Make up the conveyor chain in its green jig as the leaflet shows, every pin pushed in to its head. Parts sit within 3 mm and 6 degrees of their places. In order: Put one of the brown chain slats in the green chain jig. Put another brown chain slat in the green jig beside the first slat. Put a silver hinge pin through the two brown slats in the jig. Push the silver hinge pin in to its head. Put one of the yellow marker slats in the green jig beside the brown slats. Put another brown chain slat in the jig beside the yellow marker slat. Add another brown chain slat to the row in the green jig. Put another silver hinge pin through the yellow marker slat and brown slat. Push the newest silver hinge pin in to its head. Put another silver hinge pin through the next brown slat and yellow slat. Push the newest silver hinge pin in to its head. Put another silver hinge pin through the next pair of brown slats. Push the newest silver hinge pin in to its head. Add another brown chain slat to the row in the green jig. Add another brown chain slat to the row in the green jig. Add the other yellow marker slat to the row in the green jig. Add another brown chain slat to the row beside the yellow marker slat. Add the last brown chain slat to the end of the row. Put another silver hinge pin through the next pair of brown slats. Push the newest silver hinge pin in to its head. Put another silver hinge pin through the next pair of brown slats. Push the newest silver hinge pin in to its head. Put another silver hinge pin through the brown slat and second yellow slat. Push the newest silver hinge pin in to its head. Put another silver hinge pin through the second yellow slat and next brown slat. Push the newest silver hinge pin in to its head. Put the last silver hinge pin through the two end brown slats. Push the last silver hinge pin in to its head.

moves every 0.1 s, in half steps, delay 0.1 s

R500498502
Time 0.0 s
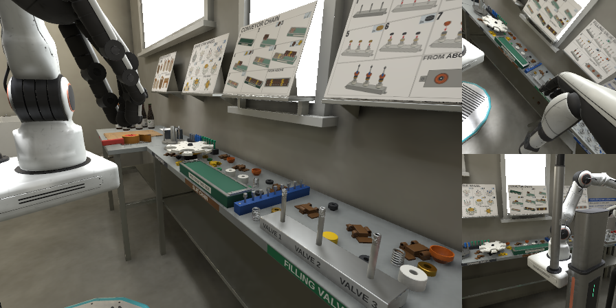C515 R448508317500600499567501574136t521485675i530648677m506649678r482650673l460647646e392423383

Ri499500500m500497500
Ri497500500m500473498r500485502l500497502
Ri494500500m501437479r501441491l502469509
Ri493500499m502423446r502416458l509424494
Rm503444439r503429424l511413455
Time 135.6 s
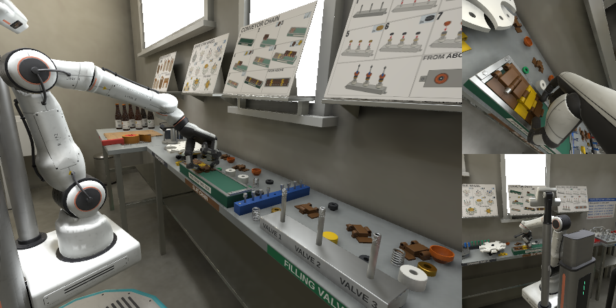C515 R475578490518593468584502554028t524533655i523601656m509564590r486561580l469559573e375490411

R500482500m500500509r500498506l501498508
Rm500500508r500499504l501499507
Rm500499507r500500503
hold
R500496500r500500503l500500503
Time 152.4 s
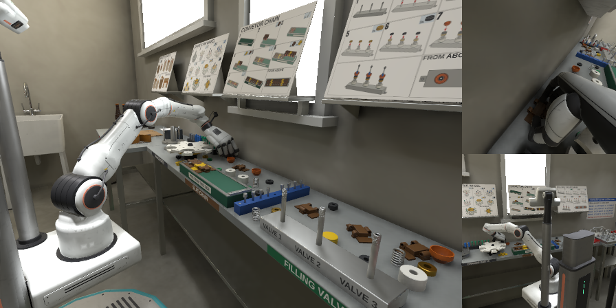C515 R499590581526593527572500430022t524537655i524598656m509562604r486557592l470556583e414522489

Rt501508498i501492498m500500495r500500496l501501496
Rr500500496
Rt501508498m500500496r500501496l500501497
R500494498m500500496r500501496l500501497
R499482496
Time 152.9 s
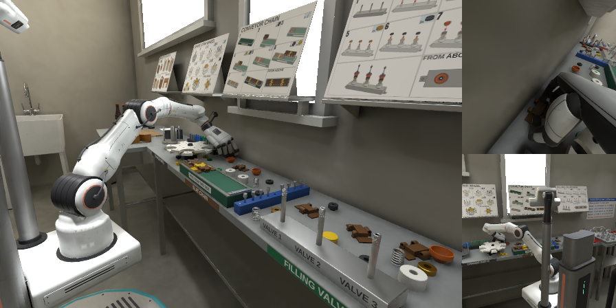C515 R499590581526593527572500430020t524538654i524597656m509561596r486557586l470557577e414522489

R501466492500498498500m500500496r499501496l500501497
R500454478501492496500
R499452460503486493500m500501497r499502498l500501498
R499452439503480491500
R500452429502474489500m500502498r500502499
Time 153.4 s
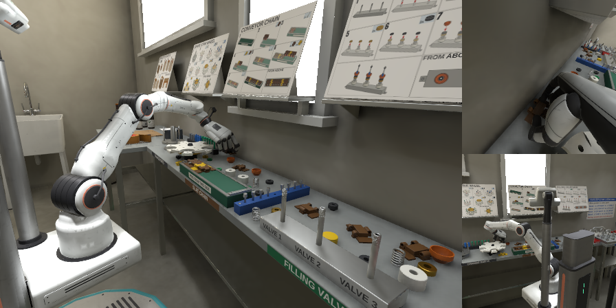C515 R499581577527592529576498435020t524538654i524597656m509562591r486559581l469559573e411514482

R498456421505470491500
R495464416503468493500
R494470410503468495500
R491472406502464498500
R488476401502460500500
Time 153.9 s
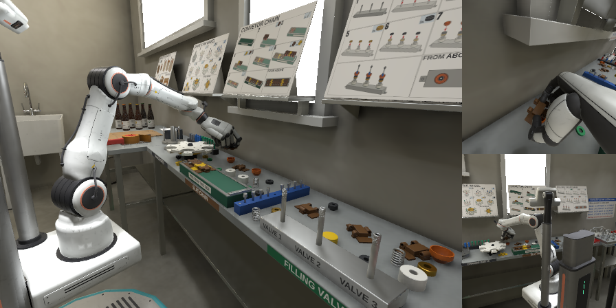C515 R498571557524588540591494458021t524538654i524597656m509564589r486560580l469559573e401494452

R486478399500460502500
R487480407501462504500
R490484421499466504500
R490488435498472502500
R490490445498476502500
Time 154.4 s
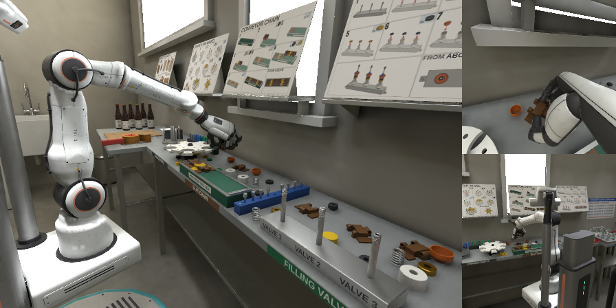C515 R494566532508588547600495493021t524538654i524597656m509564589r486560580l469559573e387489426

R491494451499478504500
R494494452499478504500
R492494455496480503500
R492494455496478503500
R489496451497476505500
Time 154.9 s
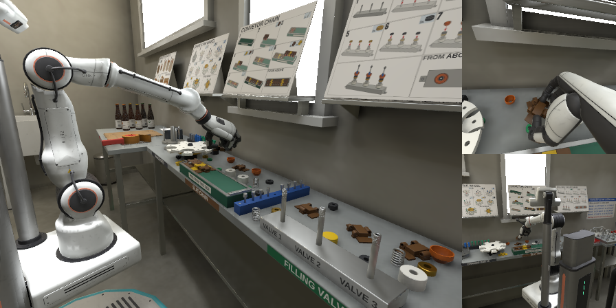C515 R491564519496589546599497514021t524538654i524597656m509564589r486560580l469559573e380489420

R491500447499476504500
R488500443496472503500
R487500437494468503500
R485504428495464505500
R484512420495462505500
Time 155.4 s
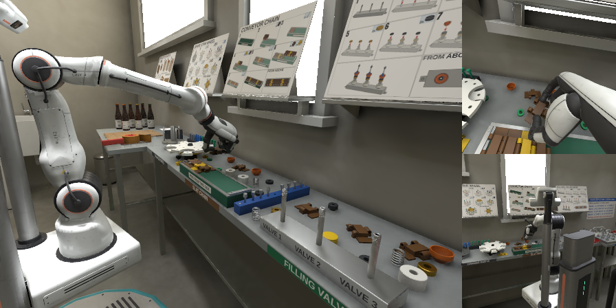C515 R488564503483590541593500537021t524538654i524597656m509564589r486560580l469559573e376489420

R481522418493460505500
R480530422491460506500
R483538438492466503500
R488540455492474503500
R491536473494484503500
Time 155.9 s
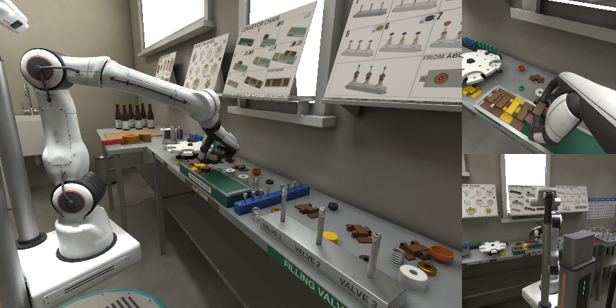C515 R482570483470591528575505565021t524538654i524597656m509564589r486560580l469559573e380489424

R496528489
R497514496
hold
R500500498498500500500
hold
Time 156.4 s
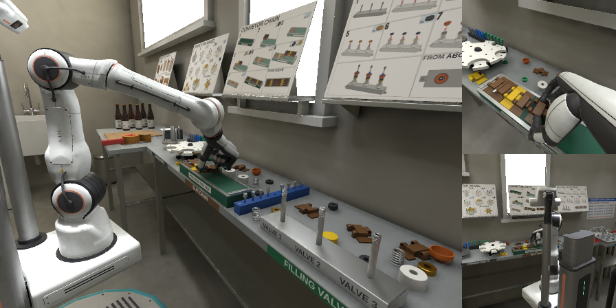C515 R481576479467591524571507570021t524538654i524597656m509564589r486560580l469559573e384489424

R500502500
R498508498500500498500
R498514498501502496500
R500512500
R502506502
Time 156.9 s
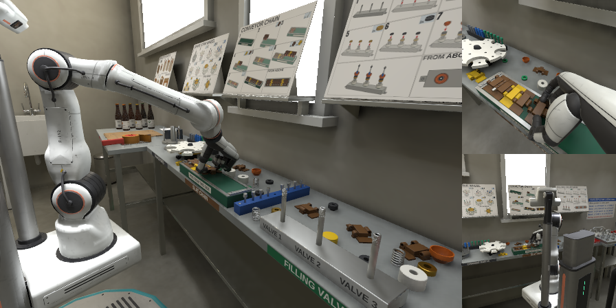C515 R481578479468592524571507570021t524538654i524597656m509564589r486560580l469559573e383489424

R500504502503500493500
R496504501506500489500
R494502501
R495500505
R495500507
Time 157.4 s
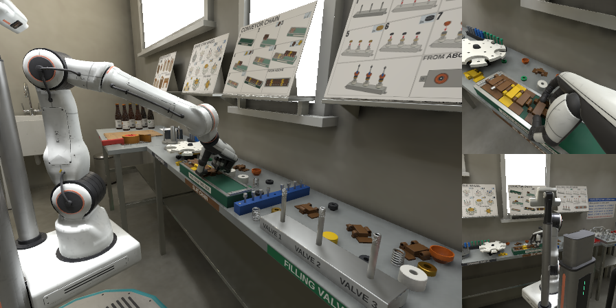C515 R481580479473593527571501570021t524538654i524597656m509564589r486560580l469559573e381489424

R494500509
R494498509
R492498510
R494500509
R495500507
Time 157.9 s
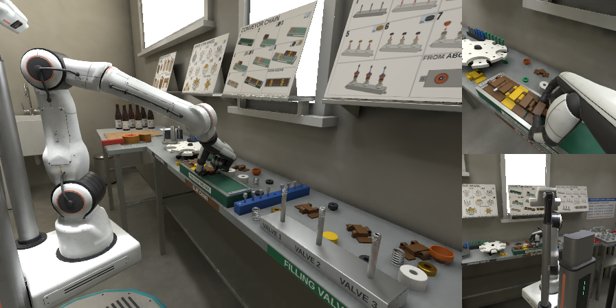C515 R479580482473593526571501570021t524538654i524597656m509564589r486560580l469559573e379489424

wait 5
R500500500
hold
R500500500
hold
hold
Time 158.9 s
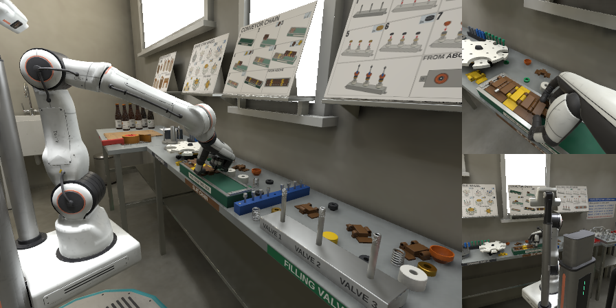C515 R479580483473593527571501570021t524538654i524597656m509564589r486560580l469559573e379489423

R500500500t501506499i501494498
Rt500502500i500498500
Rt500499500i500501500
Rt500499500i500501500
Rt500498500i500502500
R500498500t500498500i500502500
R500492500
R500486500
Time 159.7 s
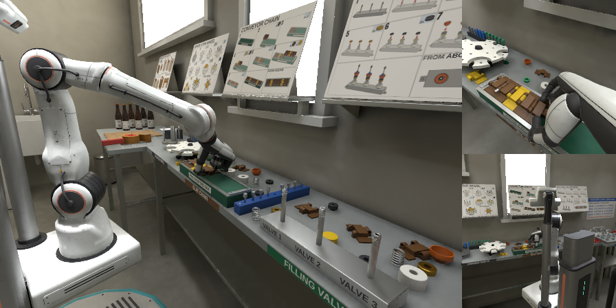C515 R479580483473593527571501570025t524535655i524600656m509564589r486560580l469559573e379489423

R500480498t500498500m500498507r500499502l501497503
R498478498m500499508r500497509l501497505
R498484500m500501510r500499507l501497508
Rm500500509r500499504l500499507
Rm500499507r500500503
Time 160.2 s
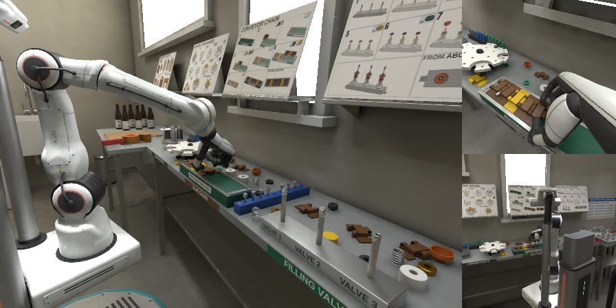C515 R479575483473593527572501570027t524533655i524601656m509563597r486558587l470556578e378489423

Rm500499505r500500503
R500498500r500500503l501500502
R500488500r500500503l501500502
R500480500m500500501r500500503
R500478498
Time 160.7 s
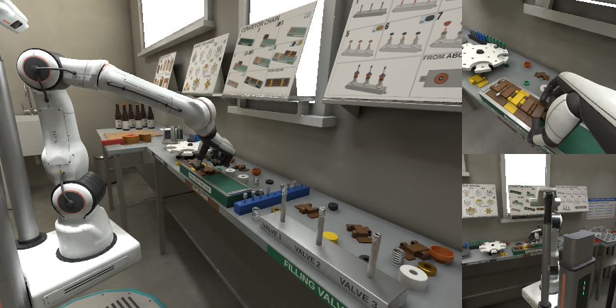C515 R479575483473593527571501570027t524533655i524601656m509562605r486558591l470555584e378489423

R500484498r500499502
R500490500
hold
hold
hold
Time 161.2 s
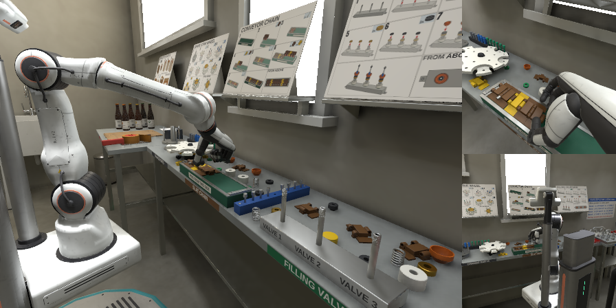C515 R479571483473593527572501570027t524533655i524601656m509562606r486557594l470556584e377489423

B498497500
B494490500
B489478500
R501500496502500500500 B483467500
B478458501
B474451501
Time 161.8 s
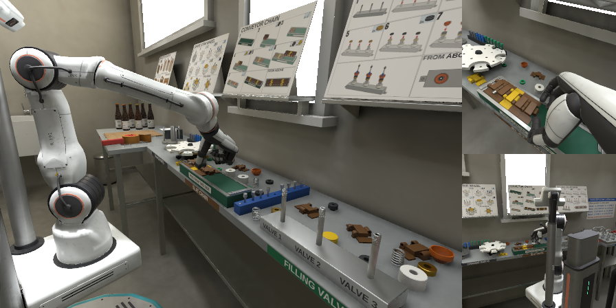C515 R482571474473593526571501570027t524533655i524601656m509562606r486557594l470556584e380489414

B473446500
B471444500
B471444501
B472447501
R500498500 B476452500
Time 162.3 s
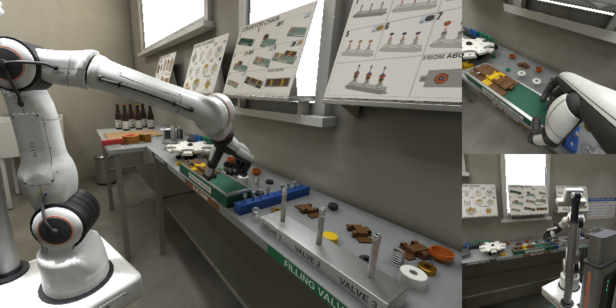C515 R493571444473592527571500570027t524533655i524601656m509562606r486557594l470556584e391489384

B479459500
B484469500
B489479500
B495490500
hold
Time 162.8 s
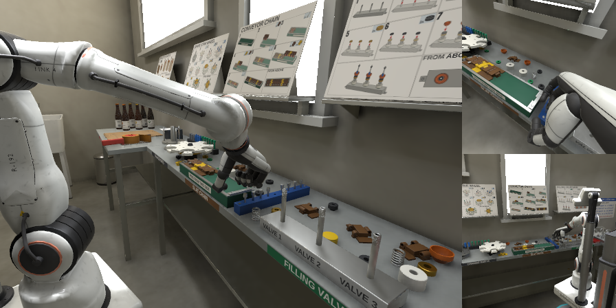C515 R502571422473592527571500570027t524533655i524601656m509562606r486557594l470556584e399489363

hold
R509500506495508493500t500506500i500496500 B500500500
R520498511487516486500t501512500i501490500
R527498515480522481500t501512500i501488500
R532500519478526478500t500500499i500499499m500500499r500500499
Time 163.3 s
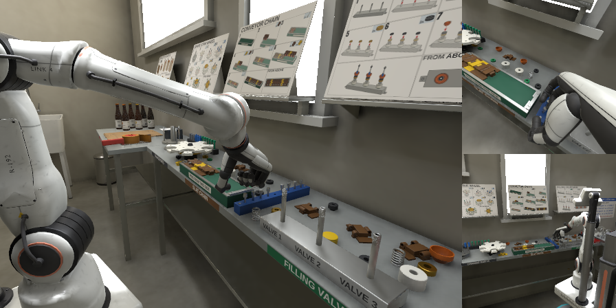C515 R504571423479595525575500566020t524538655i524597656m509562606r486557594l470556584e397489361

R532498521477526476500t500501498i500499498m500500497r500501497l500500498
R530498519478524478500t500498500i500497500m499500500r499500500l500500501
R527498517480522479500t500502501i500496501m500500501r500500501l500500501
R525498516480520481500t500503501i500497501
R523496516481520483500t500503499i500498499r500500499l501500500
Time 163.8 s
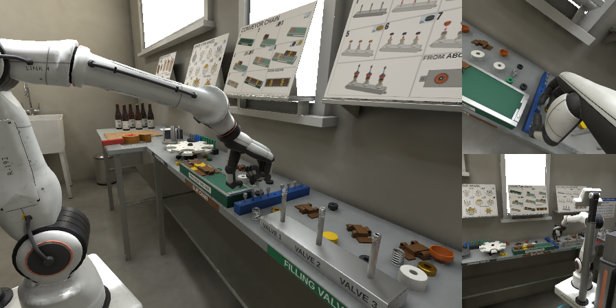C515 R514572427500600508588496548012t524542654i525590656m509562604r486557593l469556585e396490357

R524498518479520483500t500501500i500498500r499500500
R526498518477522484500i500498500r499500500
R527498517475522484500t500498501i500500501r500500501
R532500521469526483500t500501500i500499500
R539502526462532482500
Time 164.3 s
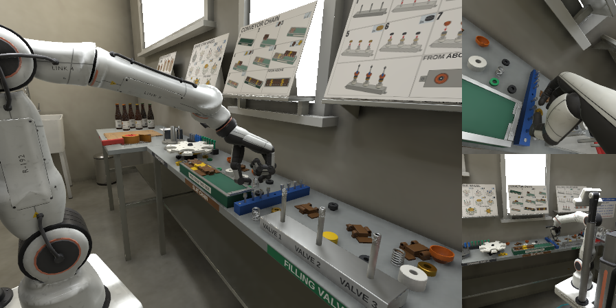C515 R521571431513598487595492531010t524544655i525588657m509562605r485557594l470556585e404489360

R544500531460534483500
R544502531459534487500
R543504527462532493500
R543506525465532498500
R541506523468532502500
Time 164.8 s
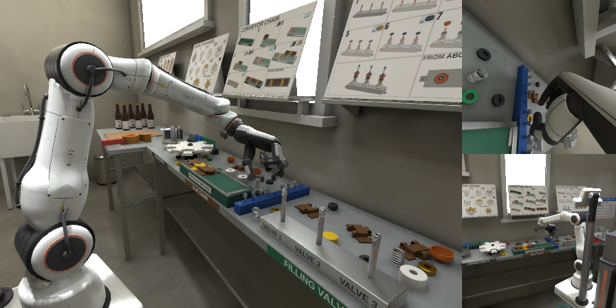C515 R532571436514586451599487505008t524545654i525588657m509562605r486557594l470556585e426492384

R538508520472532503500
R538508518477530506500
R537510516481530509500
R528512511489526508500
R518514507493518505500
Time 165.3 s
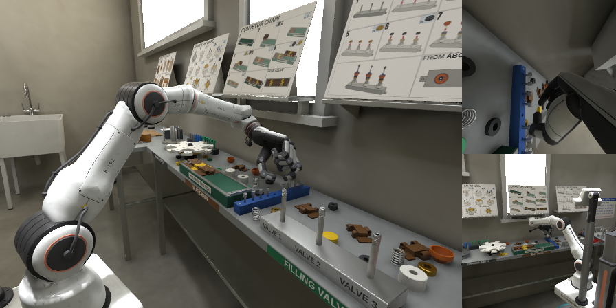C515 R541572441493573432597489479008t524545654i525588657m509562605r486557594l470556585e447511409

R509510503496510503500
hold
hold
R500498498
hold
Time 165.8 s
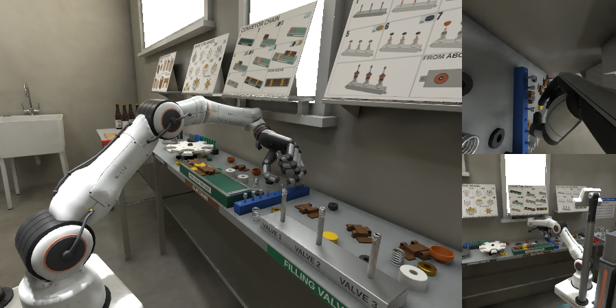C515 R544574442485570431595491470008t524545654i525588657m509562605r486557594l470556585e453519414

R500500498
R498502498
R496512499
R496526499
R498526498
R500510498
